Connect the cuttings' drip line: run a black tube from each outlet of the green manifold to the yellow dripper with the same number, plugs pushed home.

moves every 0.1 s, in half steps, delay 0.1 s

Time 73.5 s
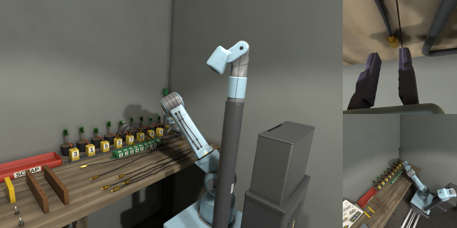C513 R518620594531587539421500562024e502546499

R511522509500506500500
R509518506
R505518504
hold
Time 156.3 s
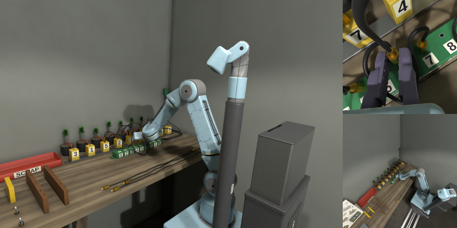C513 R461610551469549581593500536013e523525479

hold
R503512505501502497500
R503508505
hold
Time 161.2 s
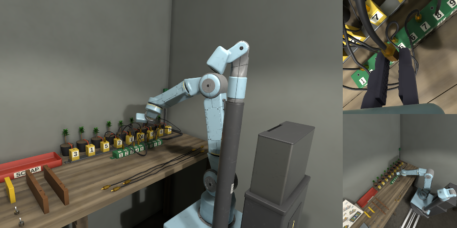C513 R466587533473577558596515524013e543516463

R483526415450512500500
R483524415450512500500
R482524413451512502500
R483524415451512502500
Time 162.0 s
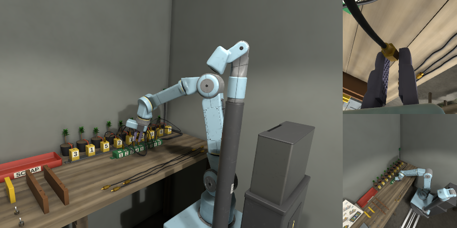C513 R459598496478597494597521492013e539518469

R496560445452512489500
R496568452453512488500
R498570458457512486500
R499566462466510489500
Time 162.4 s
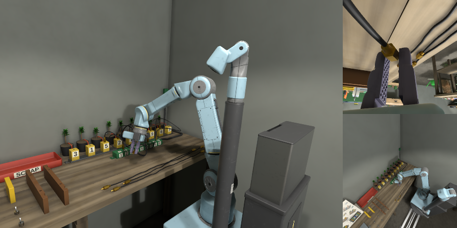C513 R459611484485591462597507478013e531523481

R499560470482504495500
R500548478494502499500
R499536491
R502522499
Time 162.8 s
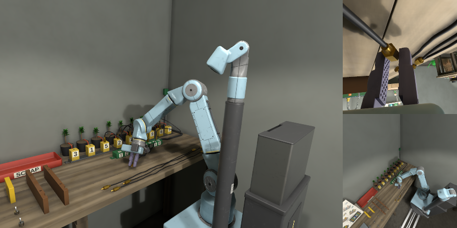C513 R458622478487586451597500474013e526527487

R500510500502500499511
R500502500
hold
hold
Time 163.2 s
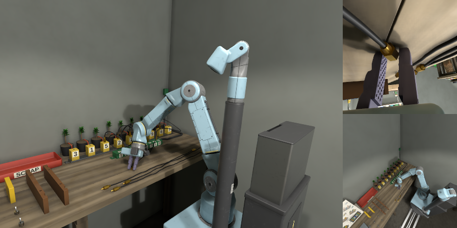C513 R458624478487587452597500474024e525527488

hold
R506488508
R511472519
R515466529
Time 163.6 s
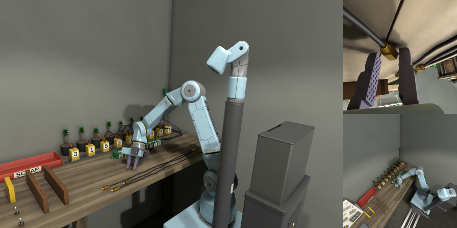C513 R459623480487587452597500474024e527526487

R513474537
R509486530
R505496514
hold
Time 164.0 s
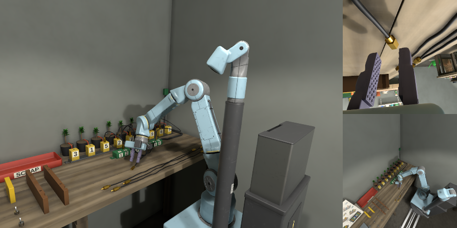C513 R461618486487587452597500474024e530525487

R500500500
hold
R496506493498498501500
R492518484498496501500
R491524480
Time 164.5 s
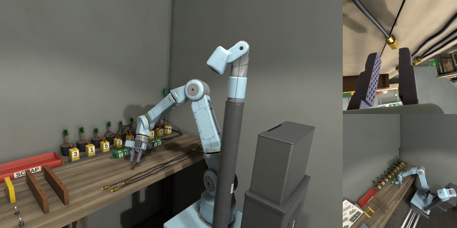C513 R461619485487586451597500475024e529526488

R492522484500498500500
R495518489
R496518493
R498512497
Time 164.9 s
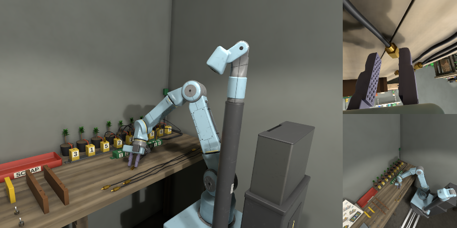C513 R459623482488586451597500476024e526528490

R498506501
R500500500500500500476
hold
hold
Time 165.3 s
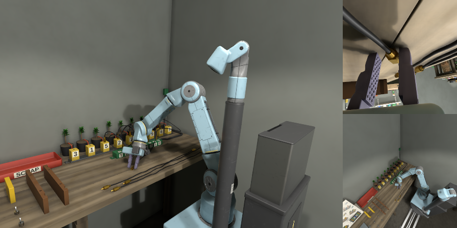C513 R459625482488586451597500476022e526528490

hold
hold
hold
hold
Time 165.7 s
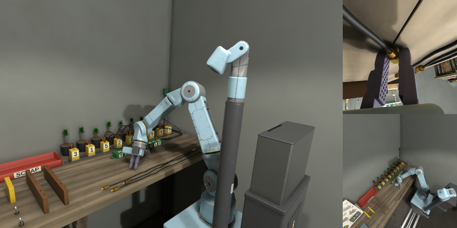C513 R459625482488586451597500476013e526528490

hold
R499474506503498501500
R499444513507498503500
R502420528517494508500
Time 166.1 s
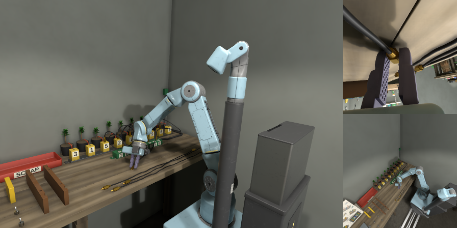C513 R459620483488587452597501477013e528526487

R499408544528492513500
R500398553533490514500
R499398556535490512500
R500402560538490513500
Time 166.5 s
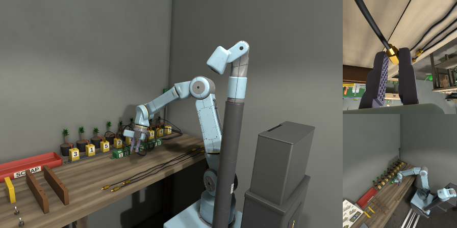C513 R459600492482594470598514485010e537520475

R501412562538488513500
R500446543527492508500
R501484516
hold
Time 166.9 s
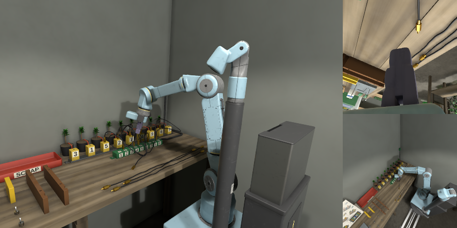C513 R459585503475596491597524496000e541518469

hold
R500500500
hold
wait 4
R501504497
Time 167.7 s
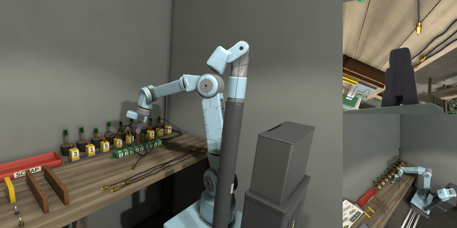C513 R459585503475596490597524495000e541518469

R503520479489502495500
R504542459477504491510
R505568453465506488500
R506586452460506484522
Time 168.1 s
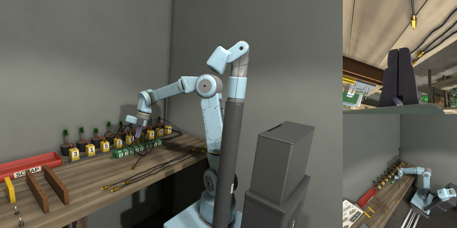C513 R460594496481595476598517489010e539519473

R505598461457506483500
R504592471463506484503
R504578481475504488500
R502560484487502495500
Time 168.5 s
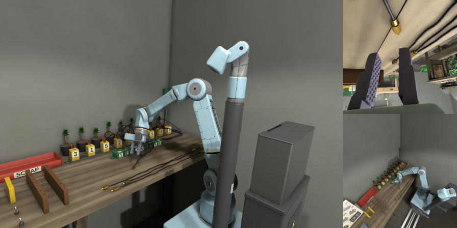C513 R461614489491587452599501483024e530526488

R502532492
hold
hold
hold
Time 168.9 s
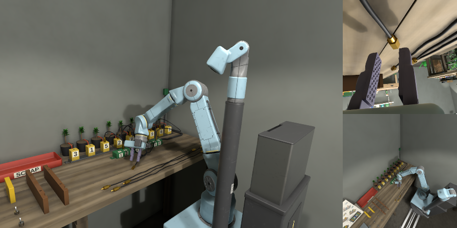C513 R461618488491586450598500483024e528527490

R497510488
R494522477502502499500
R494524477
R497520485500502500500
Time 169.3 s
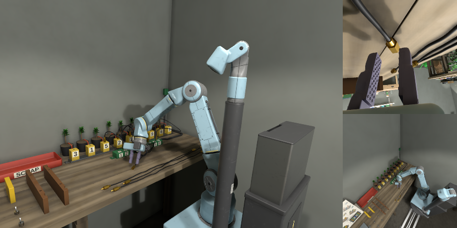C513 R460621484491587451598500482024e527528490

R497518492
R495516496
hold
R499502498
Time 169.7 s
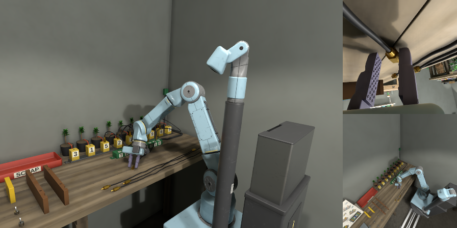C513 R460624483491587451598500481024e525529491

R500500500500500500476
hold
R500500500
hold
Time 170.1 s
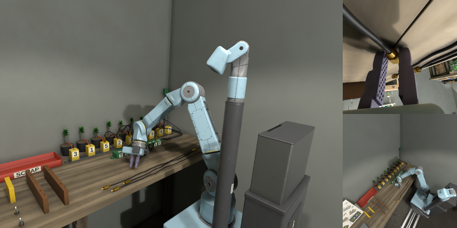C513 R460625483491587451598500481014e525529491

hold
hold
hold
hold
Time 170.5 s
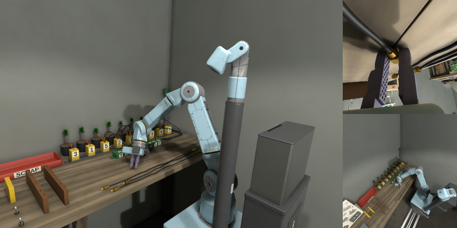C513 R460624483491587451598500481013e525529491

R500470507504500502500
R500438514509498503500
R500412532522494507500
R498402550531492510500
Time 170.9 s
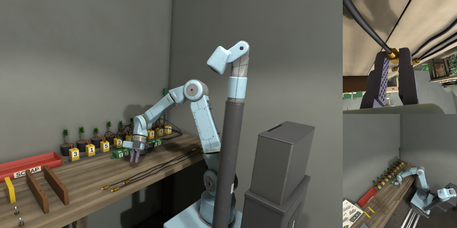C513 R459613487489590458599505484014e530524484

R499394559537492511500
R498396562538492510500
R499402566541490511500
R502412571544490511500
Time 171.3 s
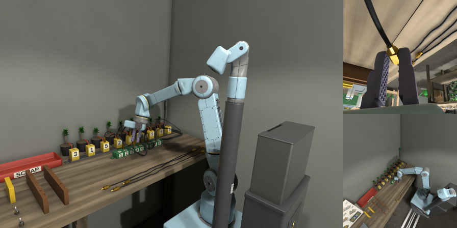C513 R459590500482597485598518494013e538519473

R504434577546490507500
R506456580548490506500
R506480580548490503500
R509492581548490503500
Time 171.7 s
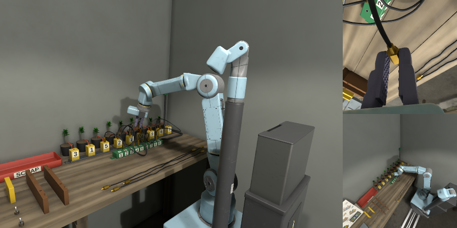C513 R460579518476595518597523508013e541517468

R508502579548488503500
R508506576550490502500
R504516567549492501500
R498528554548492499500
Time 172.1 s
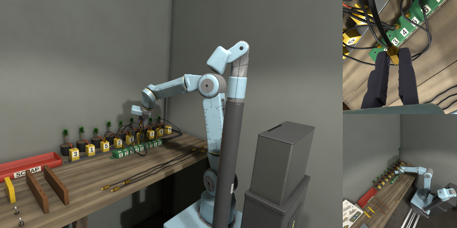C513 R461580534472582549595519523013e542517467

R496534537542494498500
R493536522532496498500
R494536516529496497500e472506497
R494538516528496495500e464506498
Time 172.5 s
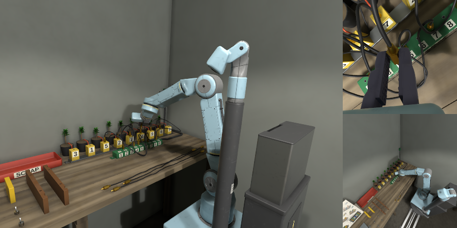C513 R460588541471566569595510531013e537518468

R492538510527496496500e464508500
R495538513525498498500e462510504
R493538512525498498500e458512506
R491546511516498499500
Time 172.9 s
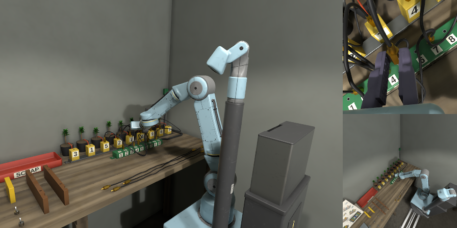C513 R458596544470553580594502534013e529520468

R491548511507498500500
R494528509
R499508503
hold
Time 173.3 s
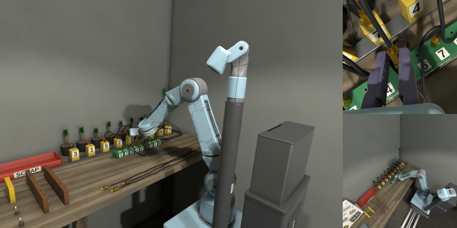C513 R457602545470550581594501535013e524522471

R500500500
hold
hold
hold
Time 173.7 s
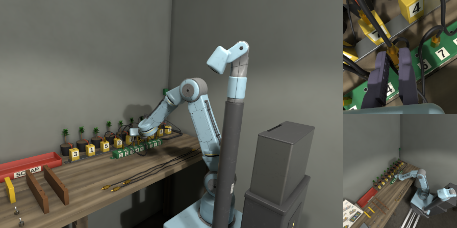C513 R457602545470550581594500535013e524522471

hold
hold
hold
hold
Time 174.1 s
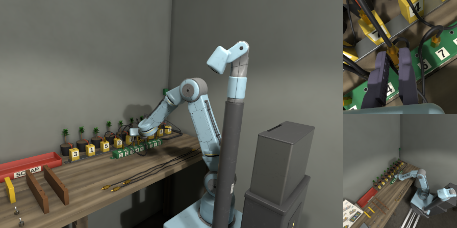C513 R457602545470550581594500535013e524522471

hold
hold
R504498502511500502500
R507496503522500504500
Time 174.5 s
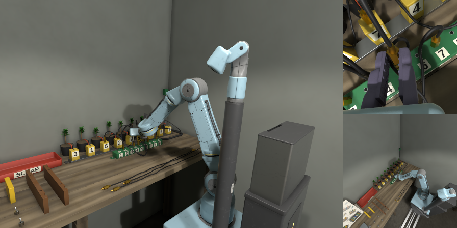C513 R457602546470547583594500535013e523523471

R507496503527500508500
R505496504528500510500
R507498507524500508500
R508500509516500506500
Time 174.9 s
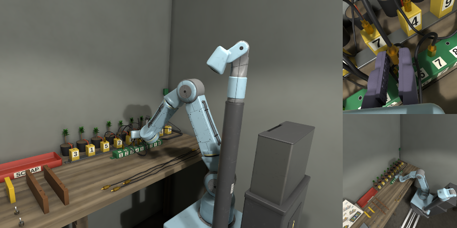C513 R459601547467528590594499535013e520524473

R508508512
R506516513503500501500
hold
hold
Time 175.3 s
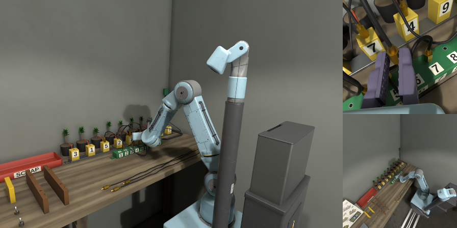C513 R460603549467524591594499535013e518526475

hold
R501502502
hold
R500502500
R502508496
R503516493
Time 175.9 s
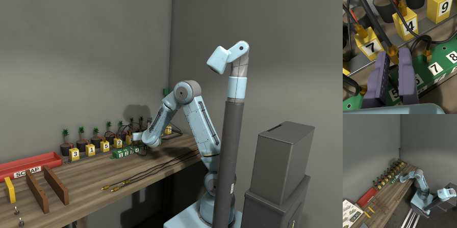C513 R460604548467524591594499535013e517526475

R499518496
R494516499
R489510505
R485508510
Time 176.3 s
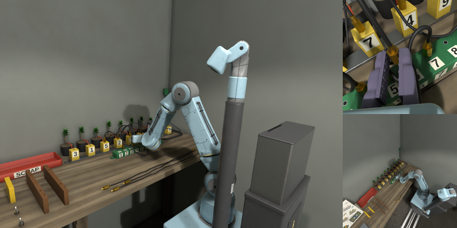C513 R460607548467524591594500534013e515527476

R495510511497500499500
R508512509
R517514510
R518516512
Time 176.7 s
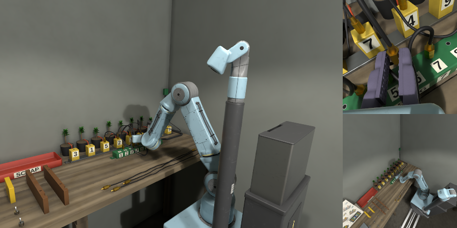C513 R461608550466524591594501534013e515528477

R512514507
hold
hold
hold
R501506502
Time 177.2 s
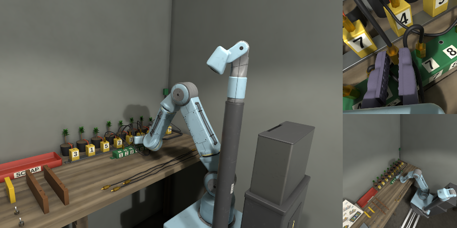C513 R462609551467525591594500534013e515528478

R500514500502500499500
R500518500
R500518500
R500522500496500498500
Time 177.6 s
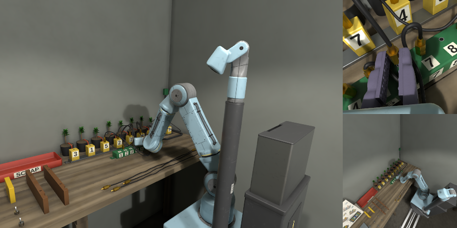C513 R462612551467524591594500534013e512530480

R500528500
R501532502495500496500
R501534502
R501536502
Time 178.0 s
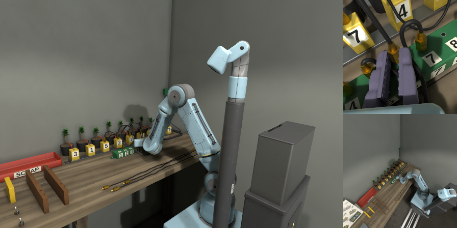C513 R462614550466523591594502534011e511531481

R501538502
hold
hold
hold
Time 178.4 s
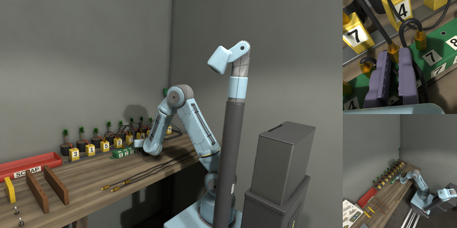C513 R462614550466522592594502534011e510531481

R502518503492500491500
R502504503494498492510
R502502503498500494508
hold
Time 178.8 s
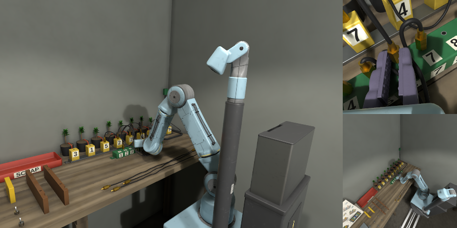C513 R463614551467523591594501534017e511531481

R497506499
R496502498
R498486501
R499472503
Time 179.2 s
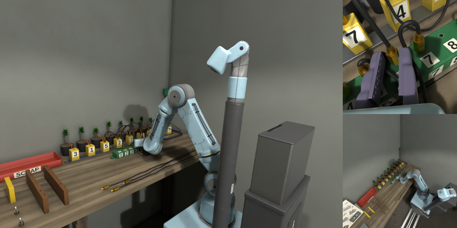C513 R463613551467524591594500534019e512530480

R497476499
R494490499
R493498497
R495498496498498501500
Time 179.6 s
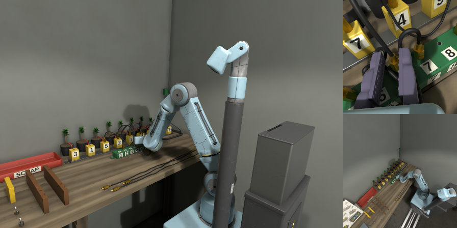C513 R462610552467524591594499534019e514529479

hold
hold
R495498496
R493498497501498502481
hold
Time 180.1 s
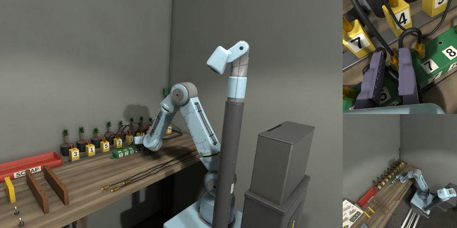C513 R462610551467525591594499534017e514529479

R495498496
R499500498500500500500
hold
hold
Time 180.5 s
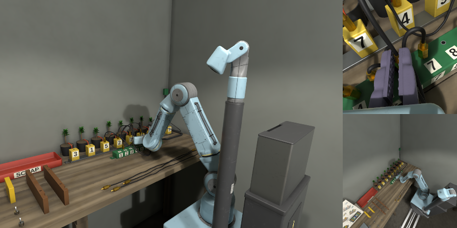C513 R461610551466524591594499535007e514529479

hold
hold
R500510500497500499500
R500520500
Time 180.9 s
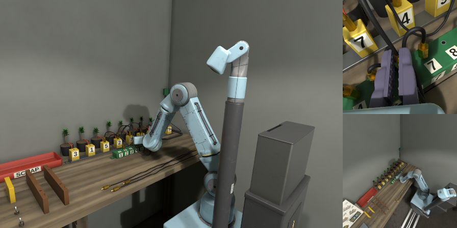C513 R461610551466524591594500535006e514529479

R498530501495500496500
R498536501492500496500
R499534503
R499536503
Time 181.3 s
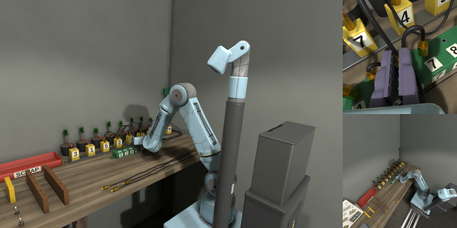C513 R461611551466523591594501534007e512529480

R499536503
hold
hold
R499518503493500493500
R499504503497500495500
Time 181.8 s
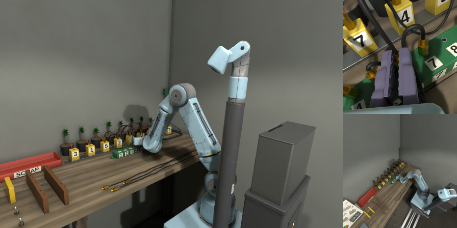C513 R461611551466523591594501534006e513529479

R499500503
R499498503
hold
hold
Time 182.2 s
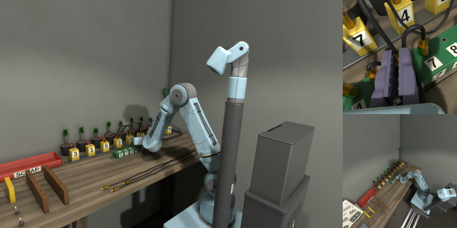C513 R461611551466525591594500535006e513529479

R499500503
R499502503502500499512
hold
R498502501500500500500
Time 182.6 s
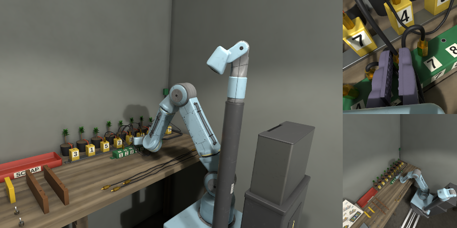C513 R462611551467524591594499534017e513529479

hold
R498500494
R508486476
R515464454
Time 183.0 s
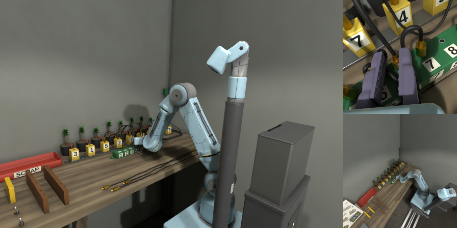C513 R463610550467525591594499534017e514528478

R515430447498498501500
R516406453495498503500
R519394460490500507500
R519392463484500508500
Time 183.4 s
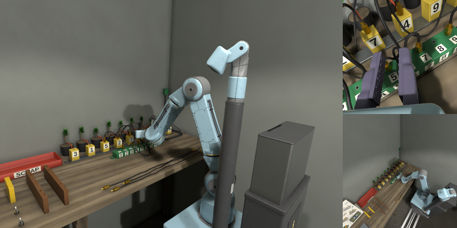C513 R467591539466527590594503535019e532518464

R513410462479498512500
R505428458475498512500
R498444451472500512503
R488470440467504515500
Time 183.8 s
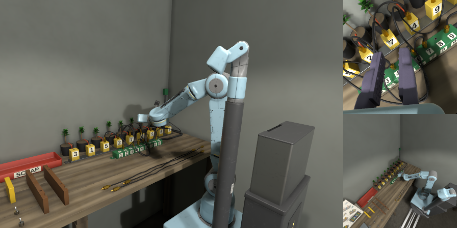C513 R468574530462540583593517534019e551515453

R479492430461504517500
R474506419456504518500
R470516406450504519500
R464522401446508520500
